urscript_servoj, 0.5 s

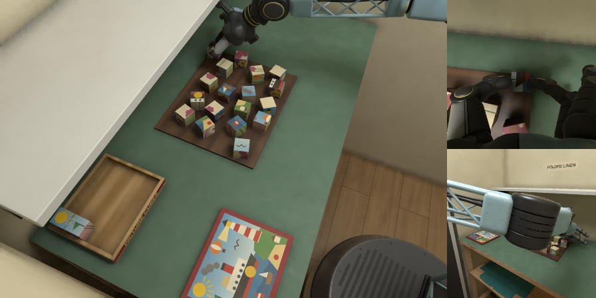R joints 57 102 83 77 -112 41 105, 976 -225 49, 64 11 -76, 20 -98 2, 32, tips 0 -30 157, 30 119 162, 0 26 159, -30 119 162. Torso joints 616. Camera 482 459 738, 29 -45 -84, -83 -56 1
servoj([0.9915, 1.7815, 1.4426, 1.3402, -1.9478, 0.7143, 1.8367])
rq_move(201)
set_thumb([0.000, -0.030, 0.157])
set_index([0.030, 0.119, 0.162])
set_middle([0.000, 0.026, 0.159])
set_ring([-0.030, 0.119, 0.162])
set_torso([0.616])

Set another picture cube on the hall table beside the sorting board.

servoj([1.0087, 1.7514, 1.4599, 1.3922, -1.9436, 0.7485, 1.8608])
rq_move(227)
set_thumb([0.000, -0.028, 0.157])
set_index([0.030, 0.111, 0.167])
set_middle([0.000, 0.023, 0.159])
set_ring([-0.030, 0.111, 0.167])
set_torso([0.614])
